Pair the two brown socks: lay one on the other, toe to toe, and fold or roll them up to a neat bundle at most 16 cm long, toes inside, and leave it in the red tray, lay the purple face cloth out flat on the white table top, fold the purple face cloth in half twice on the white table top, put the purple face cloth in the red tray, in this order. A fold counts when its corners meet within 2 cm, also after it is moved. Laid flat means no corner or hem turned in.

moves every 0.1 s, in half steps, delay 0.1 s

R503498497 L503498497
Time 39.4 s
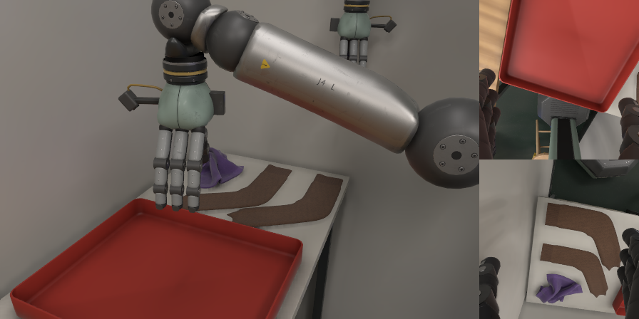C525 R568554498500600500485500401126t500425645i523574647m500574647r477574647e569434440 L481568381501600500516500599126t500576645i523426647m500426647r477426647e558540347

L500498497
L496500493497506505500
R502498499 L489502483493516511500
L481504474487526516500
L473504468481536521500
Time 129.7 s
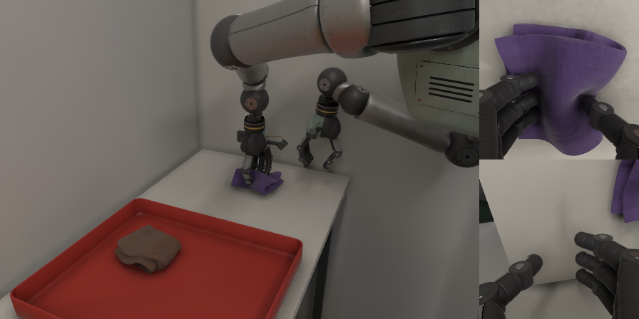C525 R555619501493600505411492545035t500473645i523525647m500525646r477525646e634590461 L510631502502600504450505413041t500531645i523472647m500472647r477472647e498527434

Lt500488500i500512500m500511500r500512500
Lt500492500i500505500m500506500r500506500
Lt500499499i500506499m500506499r500506499
Lt500493498i500504499r500504499
Lt500488496i500506498m500507498r500506498
Lt500483494i500508497m500509497r500508497
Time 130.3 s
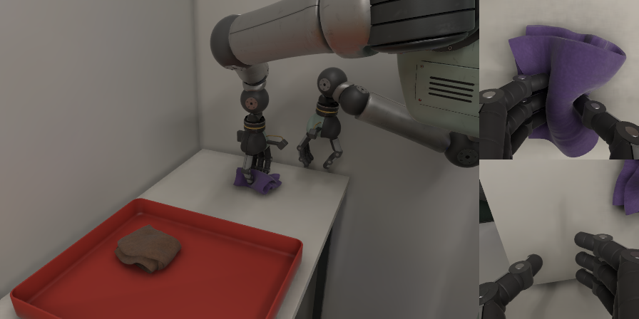C525 R555619501493600505411492545035t500473645i523525647m500525646r477525646e634590461 L510631502502600504450505413025t500525646i523482647m500482647r477482647e498527434

Li500507498r500507498
hold
hold
L498496494e502492506
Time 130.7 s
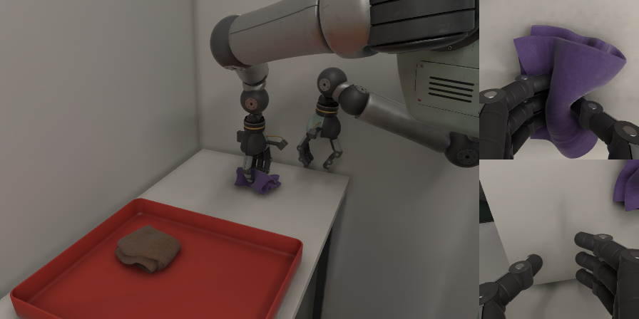C525 R554619501493600505411492545035t500473645i523525647m500525646r477525646e634590461 L510631502502600504450505413020t500521645i523484646m500483646r477485646e498527434

L499486493
L498468488
L497452481
L496440470497500500500
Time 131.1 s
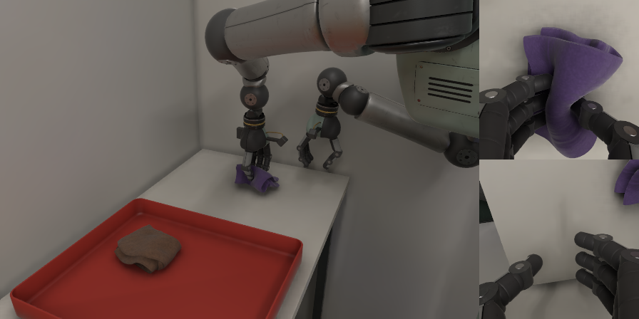C525 R554619501493600505411492545035t500473645i523525647m500525646r477525646e634591461 L509627501502600504450504413019t500520644i523485646m500483646r477485646e496524433

L493438457
L491440448498498501500
L490448438
L488462427e451464450
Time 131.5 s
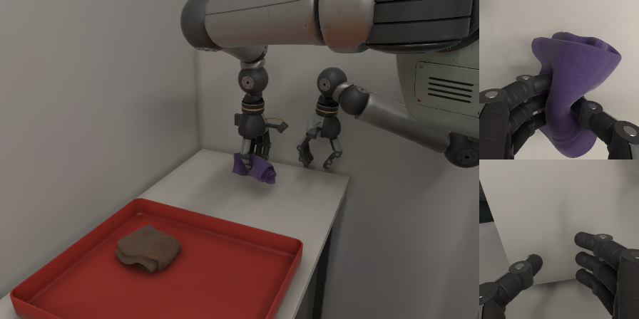C525 R554619501493600505411492545035t500473645i523525647m500525646r477525646e635591461 L508614492501600503451503413019t500520644i523485646m500483646r477485646e486517426

L484478415497498500500e452462446
L483490405497496500500e452478436
L483496402e454494429
L484498399499498498500e456496422
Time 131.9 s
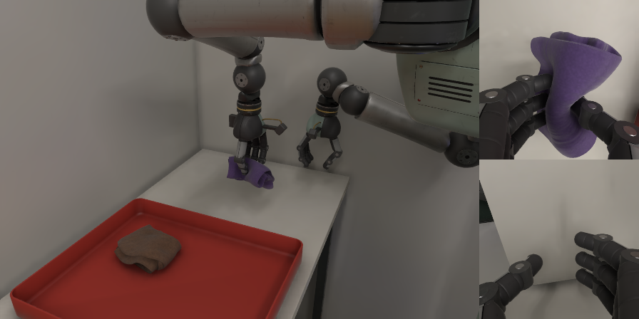C525 R554619500493600505411492545035t500473645i523525647m500525646r477525646e635590461 L504610473501600502452502412019t500520644i523485646m500483646r477485646e475510413

L482498400500496500500
L484500399
L483500402497496500500
L483500402497496500500
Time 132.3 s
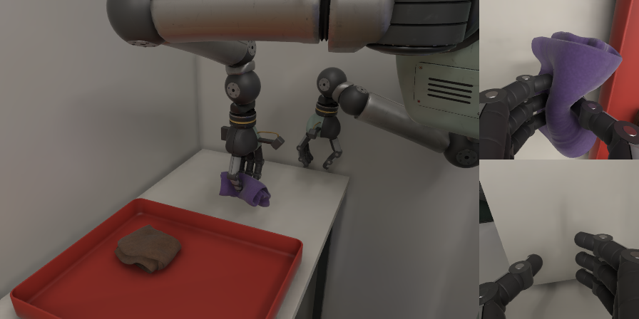C525 R554619500493600505411492545035t500473645i523525647m500525646r477525646e634591461 L501610454501600503454503411019t500520644i523485646m500483646r477485646e466509394

L484500399500496500500
L484498399500496500500e486492405
L483498402
L484500406499496498500
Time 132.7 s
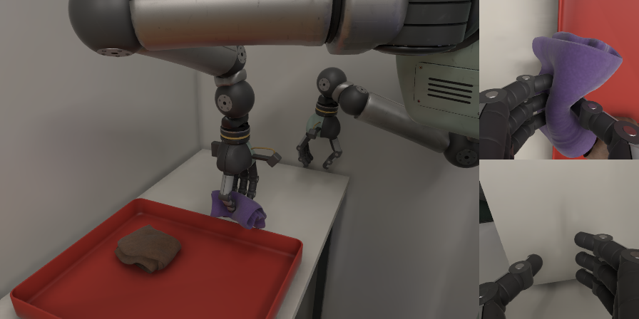C525 R554619500493600505411492545035t500473645i523525647m500525646r477525646e634591461 L496610430501600502457503410019t500520644i523485646m500483646r477485646e462509373

L486506408
L487516419500498500500
L489530431
L493542441500498500500
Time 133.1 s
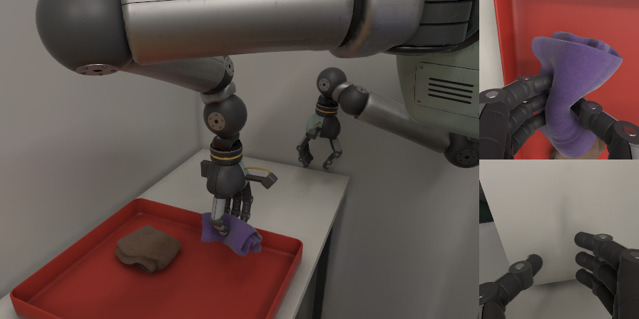C525 R554619500493600505411492545035t500473645i523525647m500525646r477525646e634591461 L493613411501600503458503409019t500520644i523486646m500483646r477485646e463510351

L494548453
L495548463
L494546471
L499540483503500500500
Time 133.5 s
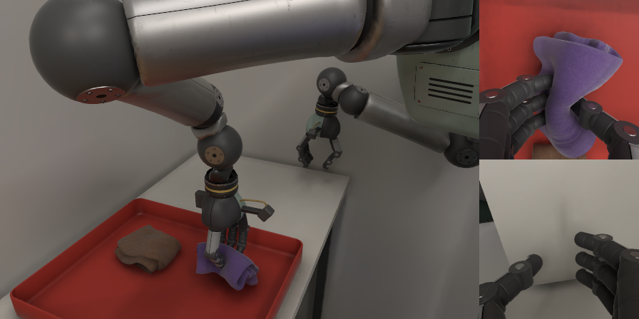C525 R554619500493600505411492545035t500473645i523525647m500525646r477525646e634591461 L491623401502600503459503409019t500520644i523486646m500483646r477485646e465514341

L501534492
L502522496
L502514499
hold
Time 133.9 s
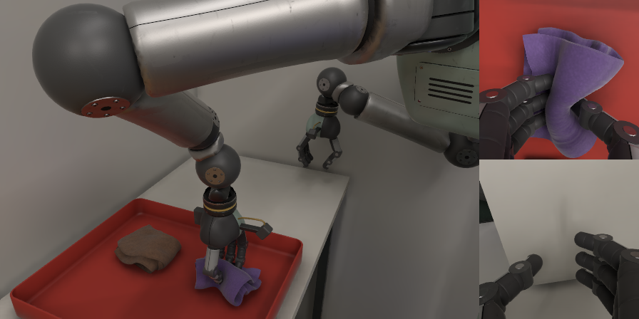C525 R554619500493600505411492545035t500473645i523525647m500525646r477525646e634591461 L491630399502600504458504409019t500520644i523486645m500483646r477486646e466516339

L503504500t500488496
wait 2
Lm500507498
Lt500497499i500495501m500498500r500495501
Lt500514501i500480502m500483501r500480502
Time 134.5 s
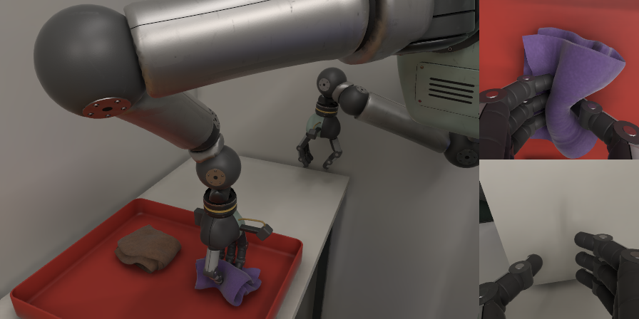C525 R554619500493600505411492545035t500473645i523525647m500525646r477525646e634591461 L491630399502600504458504409019t500520644i523486645m500483646r477486646e466517339

Lt500526501i500475502m500474501r500475502
Lt500527500i500475501m500476500r500476500
Lt500524499i500476499m500478499r500476499
Lt500510499i500480498m500484498r500480498
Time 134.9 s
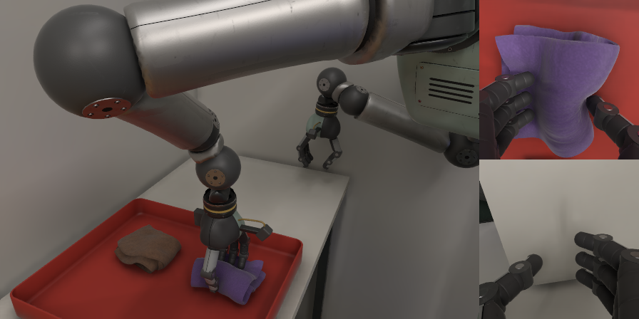C525 R554619500493600505411492545035t500473645i523525647m500525646r477525646e634591461 L491630399502600504459505409064t500542645i523462647m500460647r477462647e466517339

Lt500502499i500485498m500488498r500485498
L503500500t500498500m500494499
L503490500t500495500i500503501m500503501r500502501
L503476500t500491500i500510501m500510501r500510501
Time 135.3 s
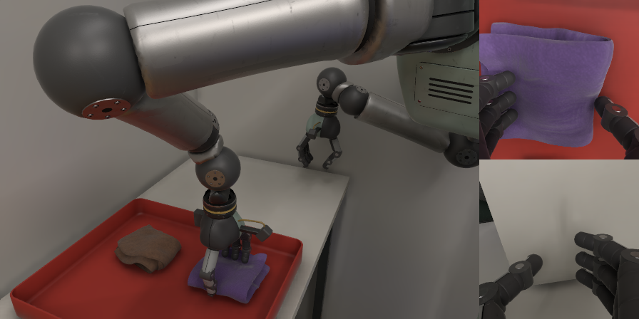C525 R554619500493600505411492545035t500473645i523525647m500525646r477525646e634591461 L491631399502600504459505409084t500547645i523446645m500446645r477446645e467517338

L503456500496500501500t500487499i500513501m500513501r500513501
L503442500i500510501
L504434502497500503500t500493500
L503430500497500503500t500507501i500500501m500501500r500501500
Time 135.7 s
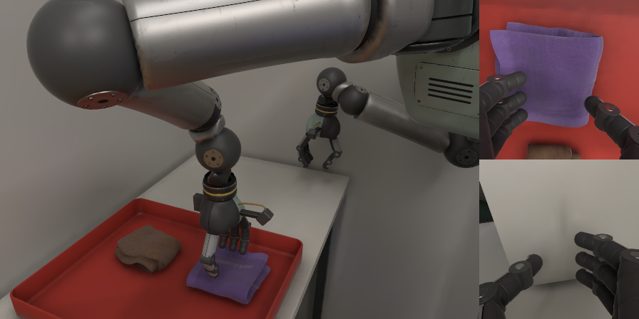C525 R554619500493600505411492545035t500473645i523525647m500525646r477525646e634591461 L491621399501600503459503409060t500536644i523459646m500458646r477458646e467514337

L503430500496500501500t500512501i500495500m500496500r500496500
L503438500
L503452500498500501500
L502468499498500501500
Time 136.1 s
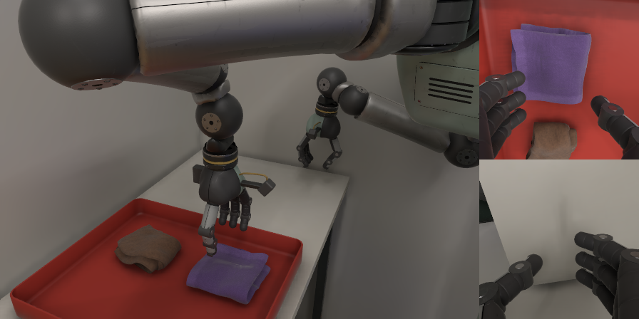C525 R554619500493600505411492545035t500473645i523525647m500525646r477525646e634591461 L491607399500600501459501409072t500545645i523456647m500456646r477456646e467509335

L502484499
hold
hold
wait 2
L505498503
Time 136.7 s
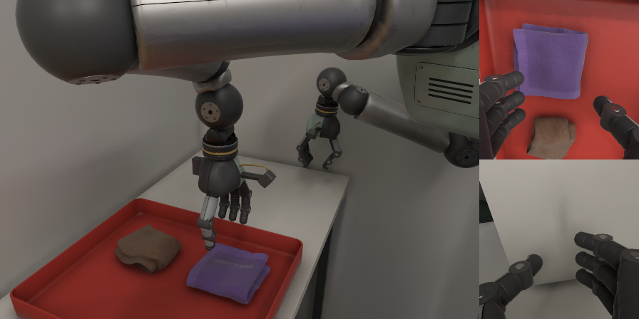C525 R554619500493600505411492545035t500473645i523525647m500525646r477525646e634591461 L491604399500600500459500409074t500547645i523455647m500455646r477455646e467508335

L507498505
hold
hold
hold
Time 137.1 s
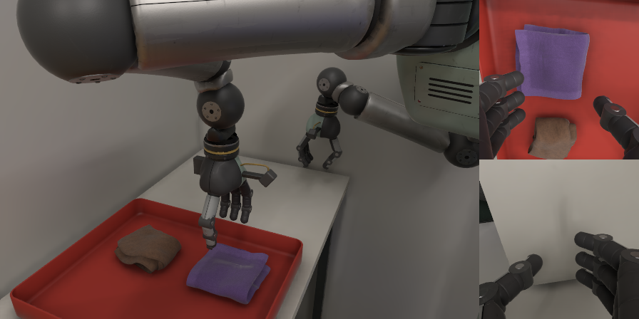C525 R554619500493600505411492545035t500473645i523525647m500525646r477525646e634591461 L491604400500600500459500409074t500547645i523455647m500455646r477455646e467508336

hold
hold
hold
hold
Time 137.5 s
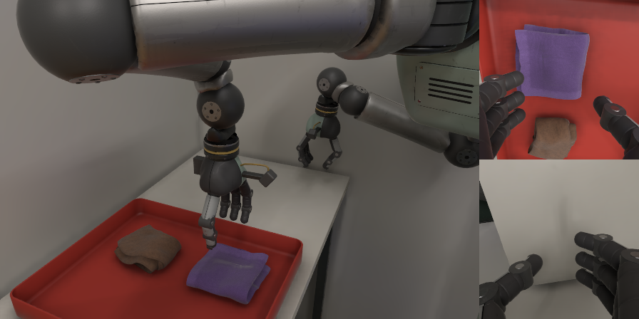C525 R554619500493600505411492545035t500473645i523525647m500525646r477525646e634591461 L491604400500600500459500409074t500547645i523455647m500455646r477455646e467508336

hold
hold
hold
hold
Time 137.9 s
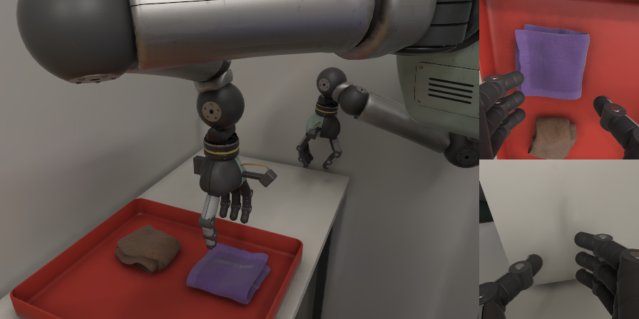C525 R554619500493600505411492545035t500473645i523525647m500525646r477525646e634591461 L491604400500600500459500409074t500547645i523455647m500455646r477455646e467508336

done
